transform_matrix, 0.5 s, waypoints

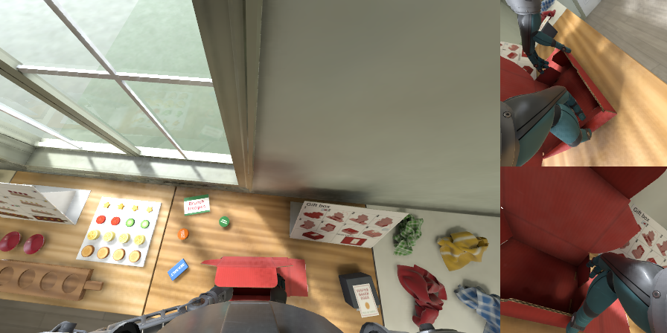R -28 -98 72, 3 1 -100, 97 -24 3, 96, tips 14 -8 124, 23 121 117, 2 103 125, -12 97 121. L -12 133 64, 19 31 -93, -3 95 31, 8, tips 15 -34 123, 15 -69 125, 6 -45 62, -10 -43 56. Base. Head 0 69. Camera 216 0 963, 36 0 -93, 0 -100 0
right matrix: 0.240 0.970 0.029 -0.028 0.971 -0.240 0.013 -0.098 0.020 0.025 -0.999 0.072; gripper: 0.096; thumb: 0.014 -0.008 0.124; index: 0.023 0.121 0.117; middle: 0.002 0.103 0.125; ring: -0.012 0.097 0.121
left matrix: -0.981 -0.030 0.190 -0.012 0.032 0.949 0.313 0.133 -0.189 0.313 -0.931 0.064; gripper: 0.008; thumb: 0.015 -0.034 0.123; index: 0.015 -0.069 0.125; middle: 0.006 -0.045 0.062; ring: -0.010 -0.043 0.056
base: 0.000 0.000 0.000
head: 0.000 1.199

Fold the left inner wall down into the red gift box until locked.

right matrix: 0.244 0.969 -0.047 -0.028 0.970 -0.243 0.017 -0.102 0.005 -0.050 -0.999 0.060; gripper: 0.090; thumb: 0.015 -0.006 0.125; index: 0.021 0.097 0.126; middle: 0.004 0.104 0.125
left matrix: -0.979 -0.039 0.200 -0.011 -0.013 0.992 0.129 0.135 -0.204 0.124 -0.971 0.060; gripper: 0.000; thumb: 0.016 -0.043 0.121; index: 0.016 -0.068 0.125
head: 0.000 1.198
